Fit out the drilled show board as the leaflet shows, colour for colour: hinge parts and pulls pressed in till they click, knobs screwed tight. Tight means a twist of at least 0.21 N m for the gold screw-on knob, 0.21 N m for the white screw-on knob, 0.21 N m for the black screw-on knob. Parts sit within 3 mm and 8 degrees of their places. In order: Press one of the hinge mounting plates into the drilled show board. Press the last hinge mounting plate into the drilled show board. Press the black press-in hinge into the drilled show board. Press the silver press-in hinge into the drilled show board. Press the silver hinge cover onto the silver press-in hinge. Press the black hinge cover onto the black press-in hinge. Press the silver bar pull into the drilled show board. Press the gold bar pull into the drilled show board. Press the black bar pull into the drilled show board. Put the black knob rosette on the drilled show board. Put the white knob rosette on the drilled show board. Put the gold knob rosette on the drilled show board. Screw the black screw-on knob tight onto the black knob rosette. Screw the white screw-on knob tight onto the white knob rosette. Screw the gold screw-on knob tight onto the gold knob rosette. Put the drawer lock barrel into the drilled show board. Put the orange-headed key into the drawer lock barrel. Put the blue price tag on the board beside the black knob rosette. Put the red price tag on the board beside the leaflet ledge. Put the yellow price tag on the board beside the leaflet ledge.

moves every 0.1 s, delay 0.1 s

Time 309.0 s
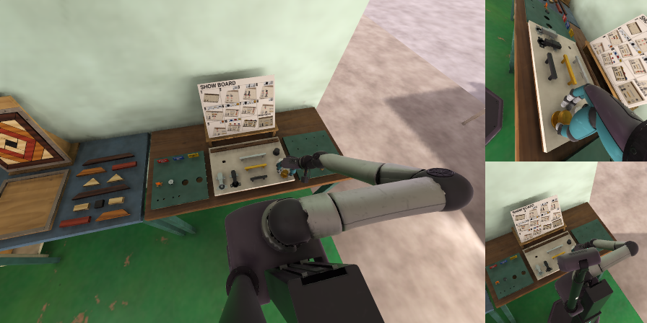C562 R562705345501600500404501528033t514523624i524571625m506572626r490540566l479539559e620598280 E488560

R502498502499429501500
R501498501499429501500t499501500
R500498502499429501500e480513561
R500498502499429500500t500499500
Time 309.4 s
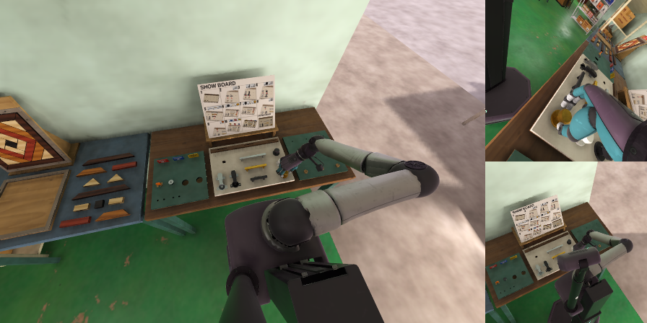C562 R563706345500600501413501451033t514524624i524571625m506572626r490540566l479539559e617605295 E488560

R500498502499430500500
R500498501499431500500t501500500e470498554
R500499501499438499500t501500500
R499498501499449499500
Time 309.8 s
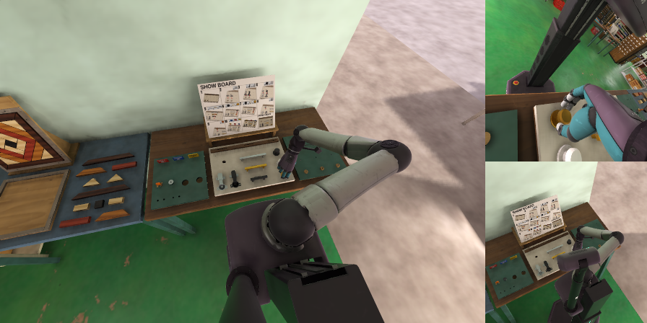C562 R563705345500600501471501404034t514523624i524571625m506572626r490540566l479539559e609604312 E488560

R499498501499466499500
hold
hold
hold
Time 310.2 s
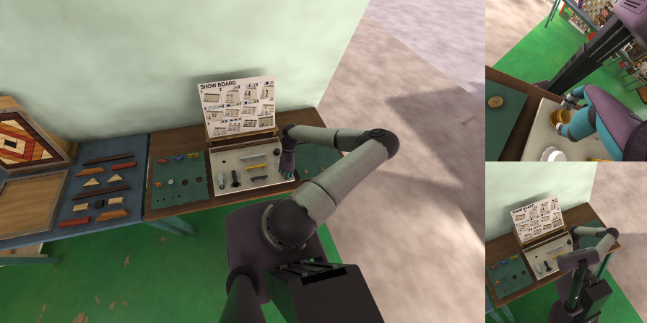C562 R563705345500600500500500400034t515523624i524571625m506572626r490540566l479539559e605602318 E488560

hold
hold
Rt500505500i500496500m500494500
hold
Ri500496500
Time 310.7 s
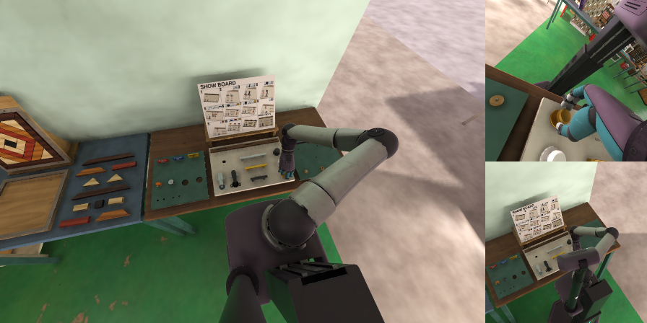C562 R563705346500600500500500400029t515524625i524568625m506568626r490540566l479539559e604602318 E488560

Rt500499500i500496500m500499499
Ri500496500m500499499
Ri500496500
Rt501505499i500500499m500498499
Rt501510498i500499499m500496499r500500499l500500499
Rt501513498i499497499m500495499r500500497l500500497
Rt501509499
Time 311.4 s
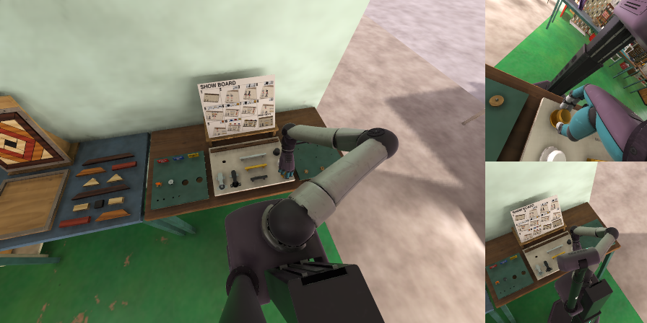C562 R563705346500600500500500400026t515525624i524566625m507567625r490540565l479539559e604602318 E488560

R499499498500507500500r500500497e504505496
R499500498500519500500r500500497l501501498
R499500498500536500500l501501498
R499500498500551500500t501508498r500500497l501501498e523508466
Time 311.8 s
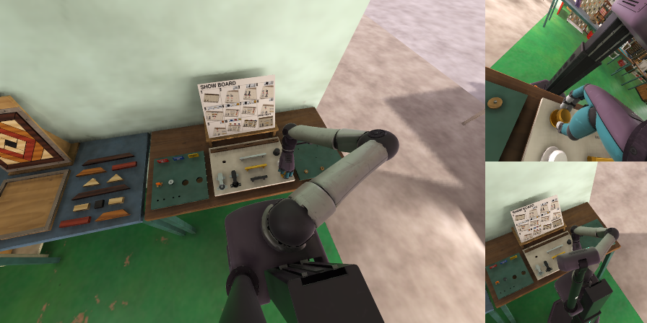C562 R563705345500600500488500401026t515525625i523565625m507567626r490540561l479540556e607604315 E488560

R498500498500562501500t501509498r500500497l500500498
R498500498500568501500t501510497m499495498l500500498
R498500499500571501500t501512497i500496499r500501497l500500498e527501442
R498500499500572500500m500495498l500501498
